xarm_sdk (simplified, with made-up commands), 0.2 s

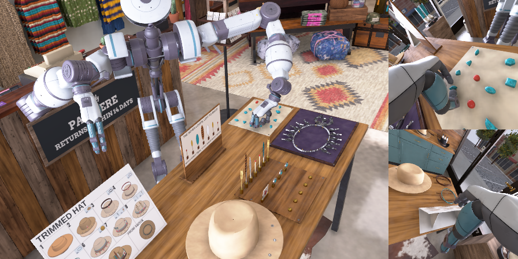R 720 -325 388, 0 0 -100, 100 0 0, 119, tips 21 -14 152, 30 130 154, 6 130 155. L 383 485 0, 0 0 -100, -23 97 0, 9, tips 24 -37 133, 26 -79 135, 8 -54 93. Base. Camera 1797 -195 1067, -81 17 -56, 27 96 -10
right.set_servo_cartesian([719.6, -324.9, 388.4, -180.0, 0.1, 90.1])
right.set_gripper_position(850)
right.move_thumb(21.3, -13.6, 151.9)
right.move_index(29.9, 129.6, 153.6)
right.move_middle(5.7, 130.3, 154.5)
left.set_servo_cartesian([382.8, 484.6, 0.5, 179.8, 0.0, -166.8])
left.set_gripper_position(63)
left.move_thumb(24.5, -37.2, 133.0)
left.move_index(26.3, -78.7, 135.0)
left.move_middle(8.4, -54.3, 93.1)
base.move(0.0, 0.0, 0.0)

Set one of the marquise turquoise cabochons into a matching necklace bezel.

right.move_thumb(21.2, -13.5, 151.9)
left.set_servo_cartesian([382.9, 484.6, 2.6, 179.8, 0.0, -166.7])
left.set_gripper_position(26)
left.move_thumb(23.5, -42.2, 133.0)
left.move_index(26.3, -73.7, 135.0)
left.move_middle(9.1, -54.3, 92.7)
